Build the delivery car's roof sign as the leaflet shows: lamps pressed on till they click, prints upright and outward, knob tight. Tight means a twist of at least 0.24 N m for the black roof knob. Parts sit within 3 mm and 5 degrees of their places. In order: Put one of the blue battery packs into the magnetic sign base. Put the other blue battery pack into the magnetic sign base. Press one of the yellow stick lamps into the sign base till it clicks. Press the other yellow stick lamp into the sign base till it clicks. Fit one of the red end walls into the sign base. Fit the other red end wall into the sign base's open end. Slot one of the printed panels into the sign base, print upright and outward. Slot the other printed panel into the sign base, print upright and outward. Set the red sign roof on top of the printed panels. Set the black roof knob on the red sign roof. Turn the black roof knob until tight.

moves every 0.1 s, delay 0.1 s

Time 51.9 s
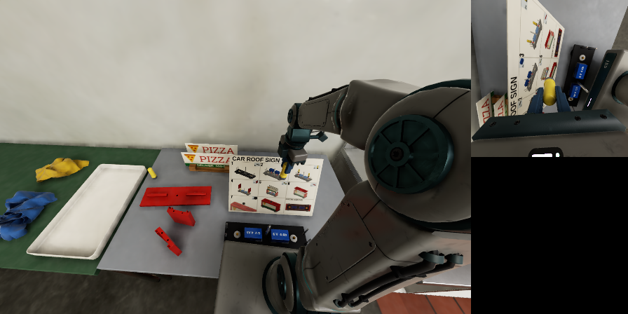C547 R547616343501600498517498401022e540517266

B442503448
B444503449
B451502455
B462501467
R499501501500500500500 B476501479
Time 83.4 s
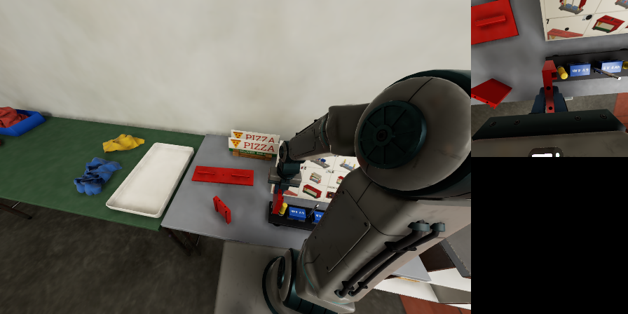C547 R543641332500600499598499480013e541517273

R500505499
R500506499
R500506500
R500505500
R500505500
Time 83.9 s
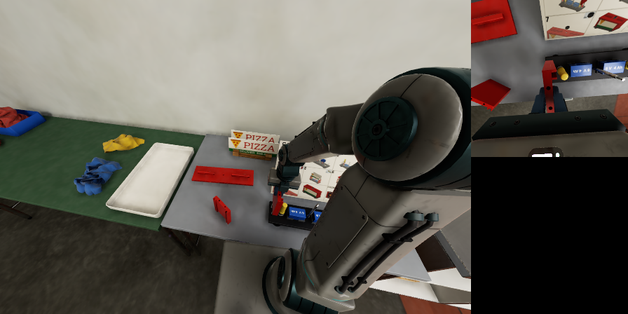C547 R543644332500600499598499480013e542518275

R500505500
R500503500
hold
hold
R500508500
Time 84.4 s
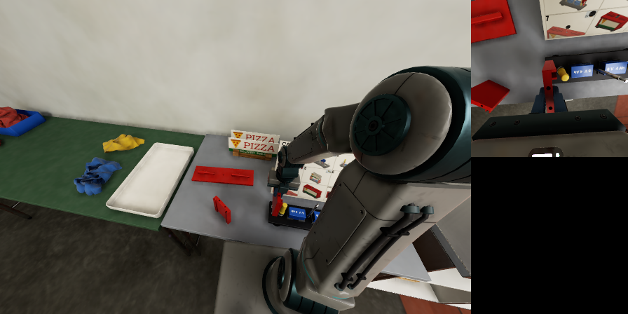C547 R543646332500600499598499480013e543518277

R500517500
R500524500
R500526500
R500523499
R500518500
